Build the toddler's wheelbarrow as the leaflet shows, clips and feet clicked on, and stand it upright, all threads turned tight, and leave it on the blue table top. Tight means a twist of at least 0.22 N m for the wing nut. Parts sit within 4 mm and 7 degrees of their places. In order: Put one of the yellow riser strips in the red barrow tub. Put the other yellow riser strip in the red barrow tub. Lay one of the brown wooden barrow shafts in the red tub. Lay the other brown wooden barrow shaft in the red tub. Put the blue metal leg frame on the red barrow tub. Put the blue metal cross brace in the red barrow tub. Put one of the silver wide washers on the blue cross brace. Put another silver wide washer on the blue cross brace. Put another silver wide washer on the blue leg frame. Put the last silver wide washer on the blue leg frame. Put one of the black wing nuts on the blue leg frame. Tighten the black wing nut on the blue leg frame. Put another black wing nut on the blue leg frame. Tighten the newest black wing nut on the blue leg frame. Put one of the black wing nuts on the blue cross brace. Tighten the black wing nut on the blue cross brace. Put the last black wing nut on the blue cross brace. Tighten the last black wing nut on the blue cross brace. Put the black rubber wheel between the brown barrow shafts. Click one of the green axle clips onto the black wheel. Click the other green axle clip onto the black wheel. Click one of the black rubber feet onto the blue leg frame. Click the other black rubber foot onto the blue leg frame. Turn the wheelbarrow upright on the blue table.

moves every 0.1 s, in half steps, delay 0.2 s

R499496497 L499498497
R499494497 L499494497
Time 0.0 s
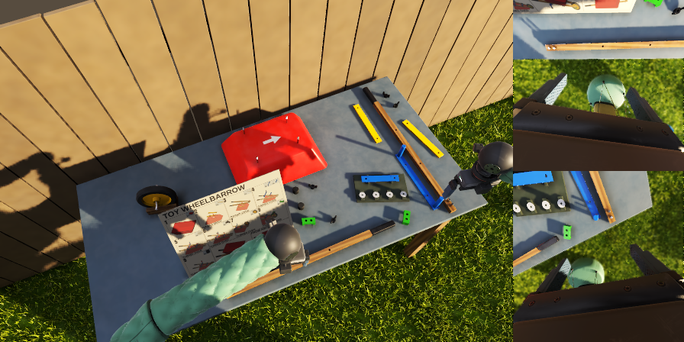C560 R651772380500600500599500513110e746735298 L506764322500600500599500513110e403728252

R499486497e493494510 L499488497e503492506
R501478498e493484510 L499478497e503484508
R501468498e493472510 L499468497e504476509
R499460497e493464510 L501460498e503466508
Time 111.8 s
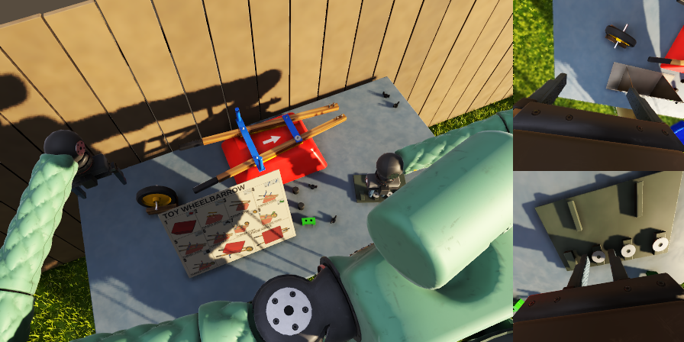C560 R597822405500600500600500500035e710712412 L376728371500600500594500535110e376676245

hold
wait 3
R503484499
R500462500
R495430504
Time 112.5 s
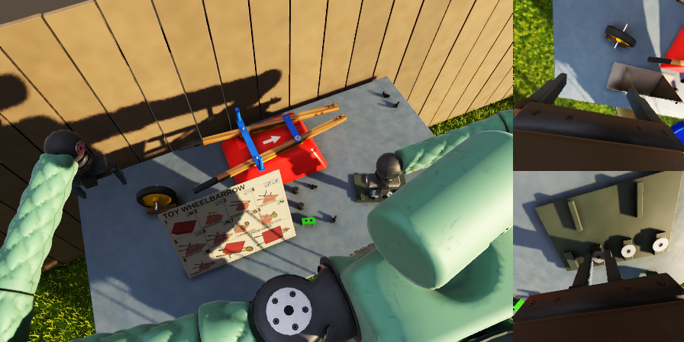C560 R597822405500600500600500500022e710712412 L376728371500600500594500535110e376676245

R486406513500498500500e501462512
R468398531500496500500e484462526
R448404547500494500500e464466542
R430428565500490500500
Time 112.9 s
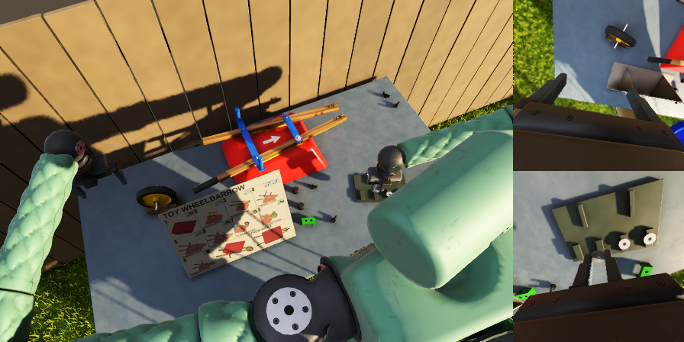C560 R596809407500600500600500501022e712706412 L376728371500600500594500535110e376676245

R419450577500488500500
R412468582500488500500
R412478580500490500500
R412480580502488501500e408496558
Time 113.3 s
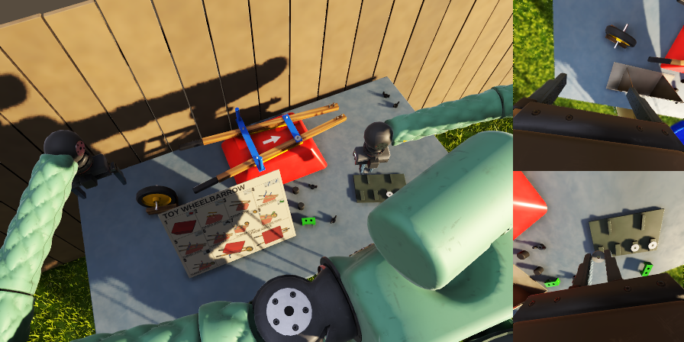C560 R581794420500600500600500507022e702702422 L376729371500600500594500535110e376676245

R412480580502488501500
R409480583502488501500
R409482583500488500500
R410480586502488501500
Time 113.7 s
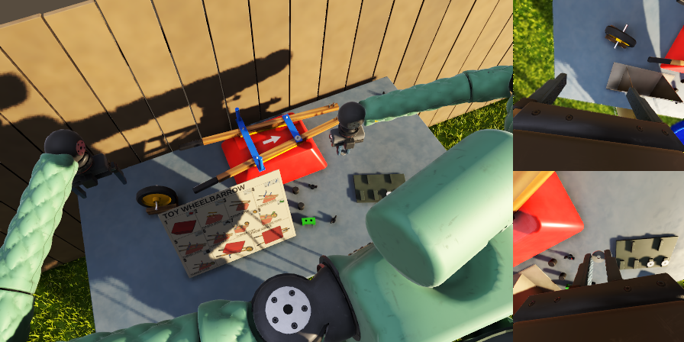C560 R562790437500600500599500515022e684701434 L376729372500600500594500535110e376676244

R411482584502488501500
R411480584501488503500
R412480582502488501500e396494531
R411480584502488501500
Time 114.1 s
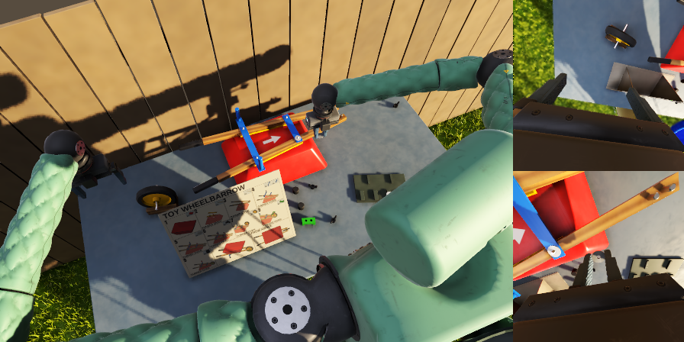C560 R542786455501600500597500524022e664701442 L376729371500600500594500535110e377676244

R410480581502488501500
R416484578502490501500
R425492569502490501500
R455510542
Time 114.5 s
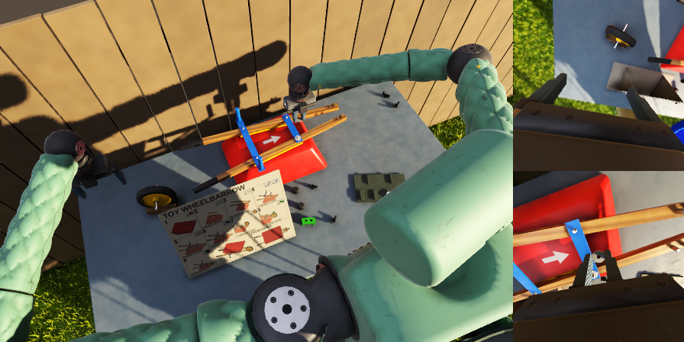C560 R523783473500600499595500533022e644699447 L376729371500600500594500535110e377676244

R485524515
R504522502
hold
hold
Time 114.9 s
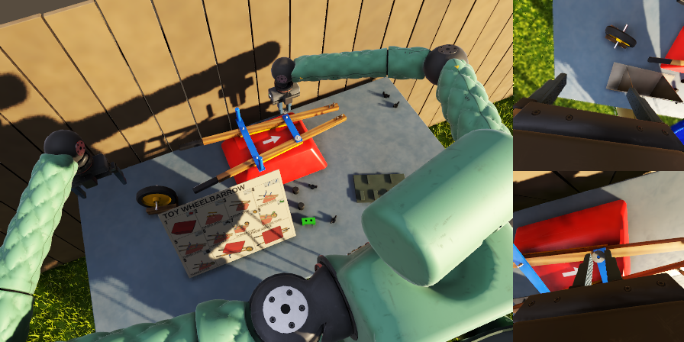C560 R511785482500600500593500537022e631701449 L376729372500600500594500535110e377676244

hold
hold
R506498489
R512500481
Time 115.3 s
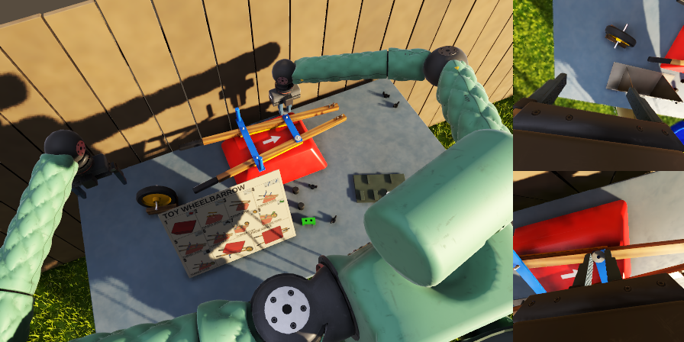C560 R512786483500600500593500537022e631701449 L376728371500600500594500535110e377676244

R512502481
R509502487
R505506491
R504510497
